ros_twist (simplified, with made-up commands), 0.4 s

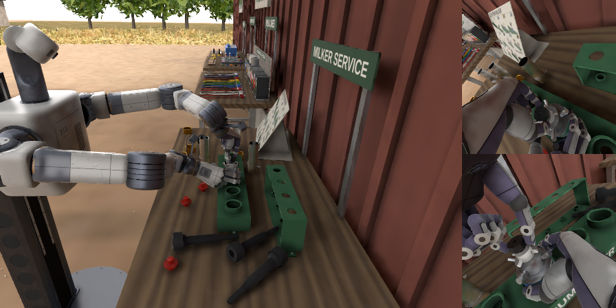R 636 126 84, 68 57 -46, 65 -76 0, 65, tips 16 7 124, 24 87 125, 7 88 125, -10 43 56, -22 42 51. L 639 128 157, 0 -1 -100, -53 -85 1, 16, tips 15 -25 125, 15 -69 125, 6 -43 74, -10 -41 65, -21 -39 60. Base. Camera 600 -856 641, 3 90 -43, 100 -3 1

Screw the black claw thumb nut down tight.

right_twist: {linear: {x: 0.000, y: 0.000, z: 0.000}, angular: {x: 0.00, y: 0.00, z: 0.00}}
right_gripper: {position: 0.050}
right_thumb: {thumb_x: 0.000, thumb_y: 0.000, thumb_z: 0.000}
right_index: {index_x: 0.000, index_y: 0.000, index_z: 0.000}
right_middle: {middle_x: 0.000, middle_y: 0.000, middle_z: 0.000}
right_ring: {ring_x: 0.000, ring_y: 0.000, ring_z: 0.000}
right_little: {little_x: 0.000, little_y: 0.000, little_z: 0.000}
left_twist: {linear: {x: -0.002, y: -0.001, z: 0.001}, angular: {x: 0.00, y: 0.00, z: 0.02}}
left_gripper: {position: 0.000}
left_thumb: {thumb_x: -0.001, thumb_y: -0.009, thumb_z: -0.004}
left_index: {index_x: 0.000, index_y: 0.008, index_z: -0.002}
left_middle: {middle_x: 0.000, middle_y: 0.000, middle_z: 0.000}
left_ring: {ring_x: 0.000, ring_y: 0.000, ring_z: 0.000}
left_little: {little_x: 0.000, little_y: 0.000, little_z: 0.000}
cmd_vel: {linear: {x: 0.000, y: 0.000}, angular: {z: 0.000}}
